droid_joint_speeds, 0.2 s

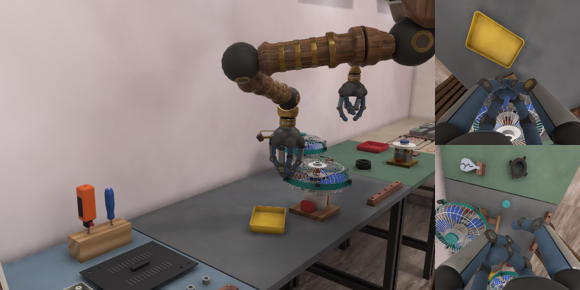R joints 80 92 -101 108 88 -79 -119, 579 -522 297, 1 0 -100, -84 54 -1, 0, tips 0 22 144, 25 0 179, 0 -24 104, -25 0 179. L joints 41 85 -114 120 73 -71 -82, 528 117 177, 0 -1 -100, 97 26 0, 2, tips 0 12 179, 12 1 179, 1 -10 179, -11 1 179. Torso joints 479. Base. Camera -298 1415 653, 65 -72 -24, -74 -67 0

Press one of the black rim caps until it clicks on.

[0.00, 0.00, 0.00, 0.00, 0.00, 0.00, 0.00, 1.00, 0.000, 0.003, -0.006, 0.000, 0.000, 0.000, 0.000, 0.000, 0.000, 0.000, 0.000, 0.000, 0.01, 0.01, 0.01, 0.02, 0.01, -0.01, 0.00, 1.00, 0.000, -0.010, 0.000, -0.015, -0.005, -0.006, 0.000, 0.000, 0.000, 0.000, -0.010, 0.000, -0.002, 0.000, 0.000, 0.00]
